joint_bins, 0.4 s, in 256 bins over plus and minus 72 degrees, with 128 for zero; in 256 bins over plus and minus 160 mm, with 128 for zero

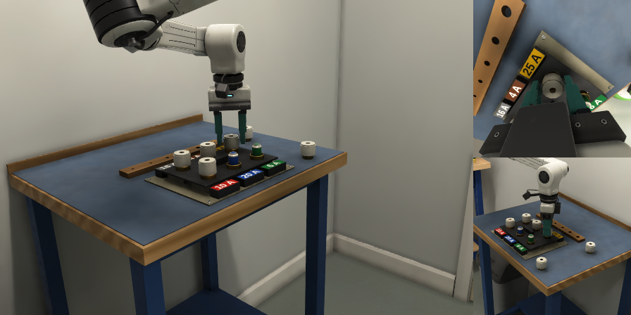R joints -22 74 113 120 -64 -79 -27, 566 -204 59, 0 0 -100, -97 -24 0, 43. Torso joints 527. Base. Camera 334 826 373, 20 -93 -32, -98 -20 -3

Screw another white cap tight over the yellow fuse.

126 124 126 128 130 124 108 68 128 128 128 128
